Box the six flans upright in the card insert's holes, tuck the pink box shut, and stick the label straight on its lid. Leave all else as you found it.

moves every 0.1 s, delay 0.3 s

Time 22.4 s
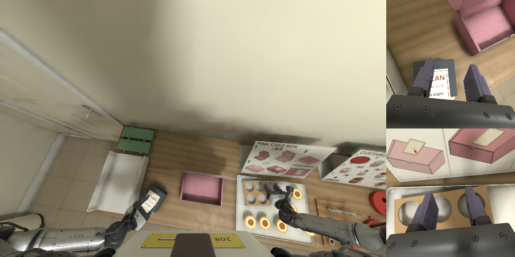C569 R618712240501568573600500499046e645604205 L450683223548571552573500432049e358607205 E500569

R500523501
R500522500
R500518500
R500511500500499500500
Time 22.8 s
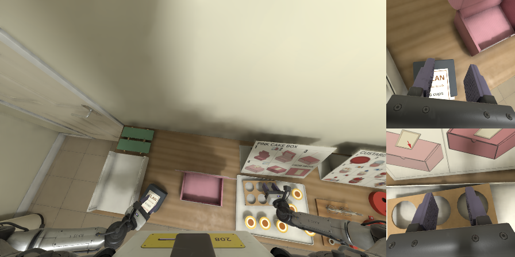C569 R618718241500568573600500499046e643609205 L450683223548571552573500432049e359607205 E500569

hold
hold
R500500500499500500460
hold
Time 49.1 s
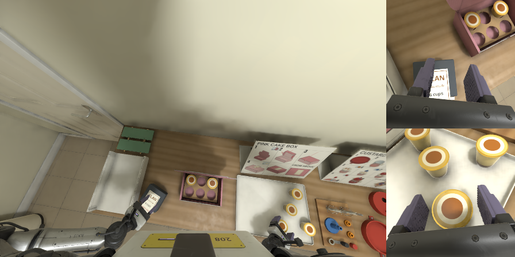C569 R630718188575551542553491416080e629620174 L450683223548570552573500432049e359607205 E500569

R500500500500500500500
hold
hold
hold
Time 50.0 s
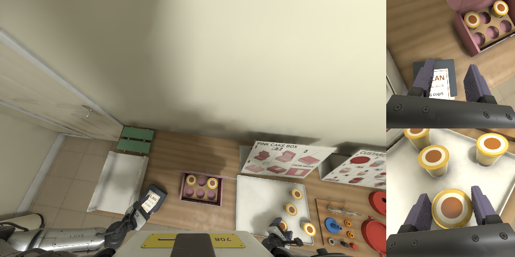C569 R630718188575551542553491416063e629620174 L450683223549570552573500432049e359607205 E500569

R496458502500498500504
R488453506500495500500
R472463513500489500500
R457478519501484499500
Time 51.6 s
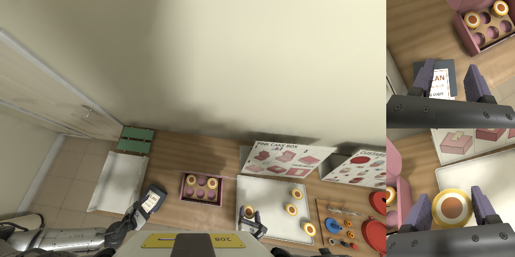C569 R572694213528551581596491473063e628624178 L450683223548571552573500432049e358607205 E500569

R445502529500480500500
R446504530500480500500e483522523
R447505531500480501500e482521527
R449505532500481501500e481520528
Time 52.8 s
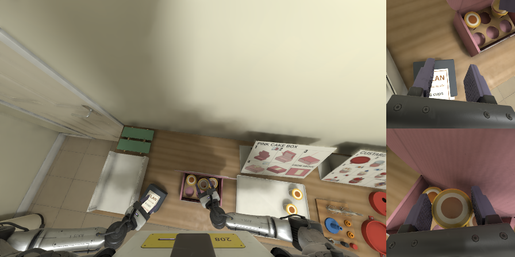C569 R514697245467551579590491544063e607646201 L450683223548570552573500432049e359607205 E500569

R500510503
R500520505
R500528506
R500530504
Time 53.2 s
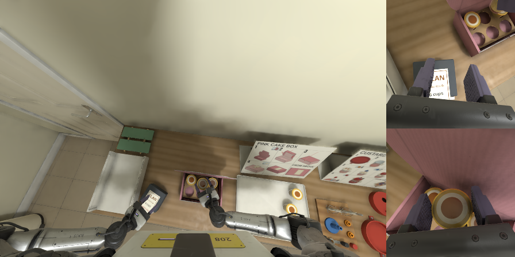C569 R513698245466551579589491545063e606646202 L450683223549570552573500432049e359607205 E500569

R501529502
R500526500
R500521499
R500515500500500500510
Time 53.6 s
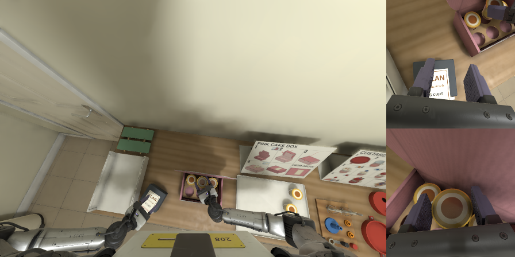C569 R513709247466551579589491545063e603648203 L450683223548570552573500432049e359607205 E500569

R501508500500500500506
R500503500
hold
hold
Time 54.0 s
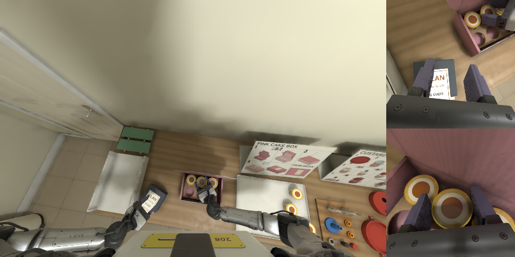C569 R514717247466551579589491544063e599650203 L450683223548571552573500432049e359607205 E500569

hold
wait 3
R500487498
R502473495500501500500
R513465488499505501500e522489492
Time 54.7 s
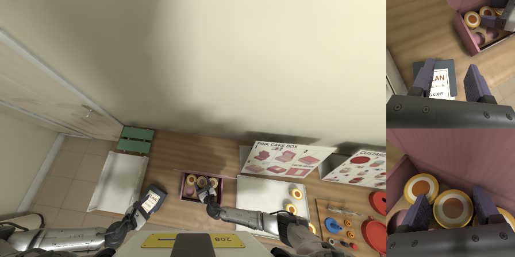C569 R513717247466551579589491545069e598650203 L450683223549570552573500432049e359607205 E500569

R526467481498509502511
R539479474497513503500
R546490471497516504500
R550496469497518504500
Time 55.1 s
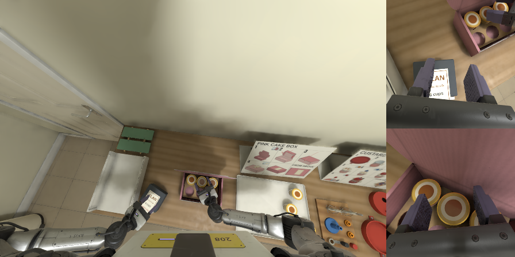C569 R515708245467551579590492542069e603648201 L450683223549570552573500431049e359607205 E500569

R551497470497518504500
R552498470497517504500
R552498472497517504500
R553499474497516503500e522476488
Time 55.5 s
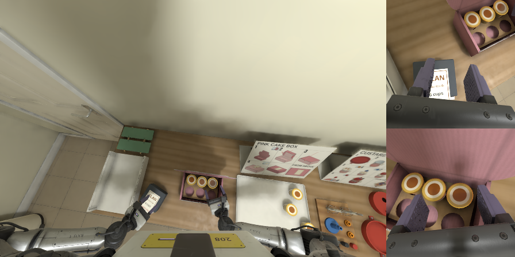C569 R533702234482554582597498523080e614640191 L450683223549570552573500431049e358606205 E500569

R553499475497516503500e522476492
R554500478498515503500e522475495
R555500479497515503500
R555501481497514503500
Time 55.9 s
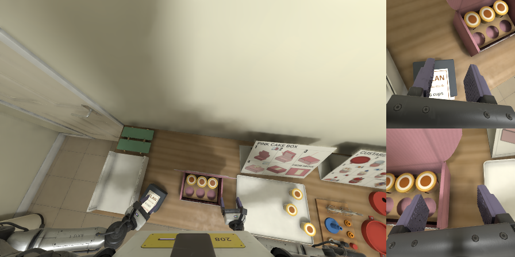C569 R554701222498557582600504499080e624630184 L450683223549570552573500431049e358606205 E500569

R555501482497514503500
R556502482498514503500
R556501482498513503500
R556501482497513502500
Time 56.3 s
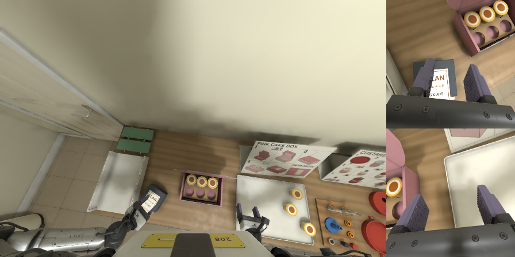C569 R577701213512561578597509478080e632619182 L450683223549570552573500431049e358606205 E500569

R555501483497514502500
R555502483497514503500
R555502481497513503500
R556501482497513503500
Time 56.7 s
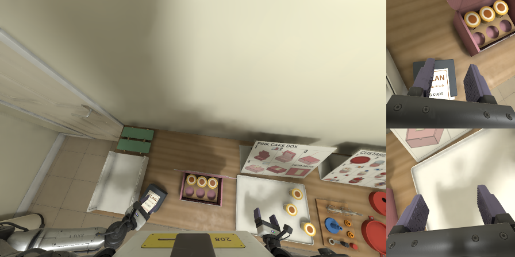C569 R600702206524564573591512460080e640609183 L450683223549570552573500431049e358606205 E500569

R555501481497514503500
R555501482497514503500
R555501482497513503500
R555501482497513502500
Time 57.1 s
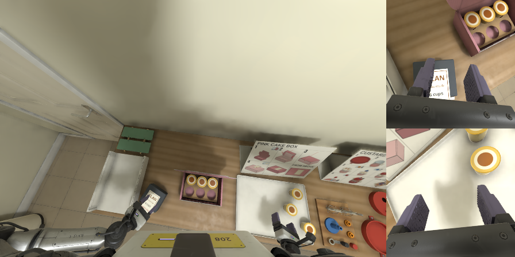C569 R623702198534568565581514443080e644600185 L450683223549570552573500431049e358606205 E500569

R555501481497513502500
R553501482497513503500
R549502484497512503500
R535508488498509502500
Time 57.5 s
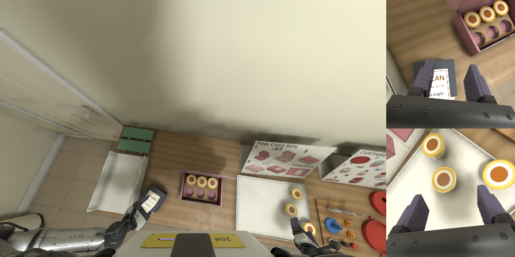C569 R646703191543572555568515428080e647594188 L450683223549570552573500431049e358606205 E500569

R520513492499505501500
R507511497499503500500
hold
hold
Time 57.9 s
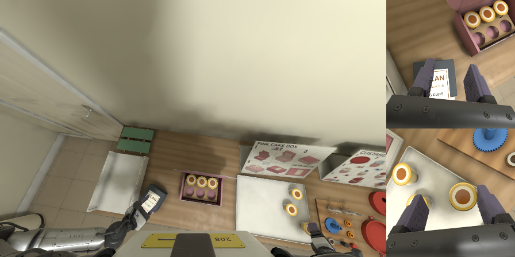C569 R665704184548575545555514418080e648592189 L450683223549570552573500431049e358606205 E500569

R499500500
R500502500
R501509501e497509500
R502516501e494515498
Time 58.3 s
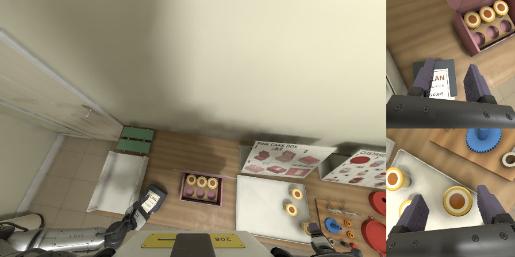C569 R667707184549576543552514416080e647594188 L450683223549570552573500432049e358607205 E500569

R502521502
R502523501
R502521502
R502516501
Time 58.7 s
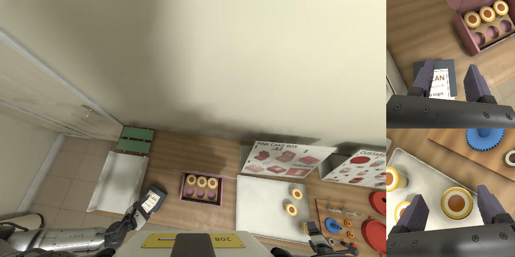C569 R668712184549576543553514416080e646597187 L450683223548570552573500432049e358607205 E500569

R502509501
hold
hold
R500499500500500500478
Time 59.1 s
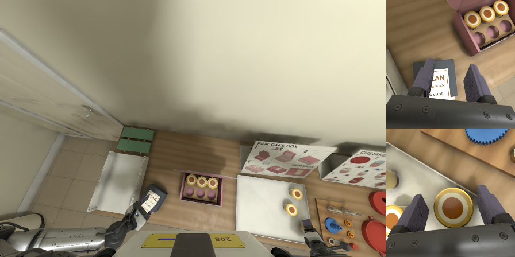C569 R669719185549576543553514416080e642605185 L450683223548571552573500432049e359607205 E500569

hold
R500500500
hold
hold
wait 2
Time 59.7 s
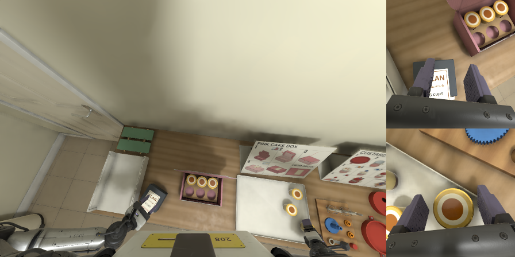C569 R669720185549576543553514416080e642605185 L450683223549570552573500432049e359607205 E500569

hold
R500498500
R500486500500500500493
R499471500500500500504
R496457502500499500500
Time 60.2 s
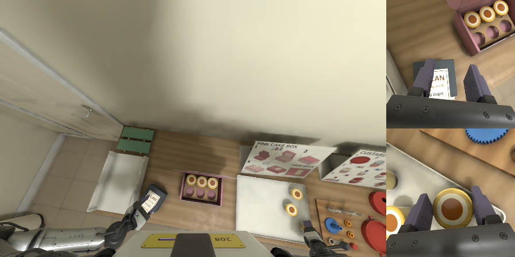C569 R669720185549576543553514416062e642606185 L450683223549570552573500432049e359607205 E500569

R486453504500497500500
R470464510500495500500
R454480514501493500500
R444492517501492500500
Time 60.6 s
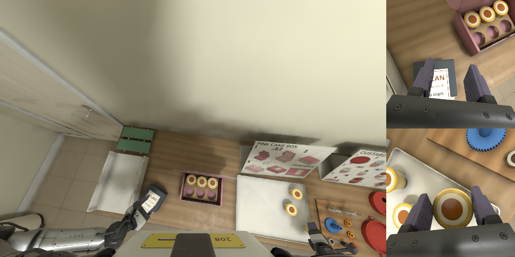C569 R668709185549576543553514416062e647596188 L450683223549570552573500431049e359607205 E500569

R442496518501491501500
R443498519500491501500
R443498518500491500500
R442498517500491500500
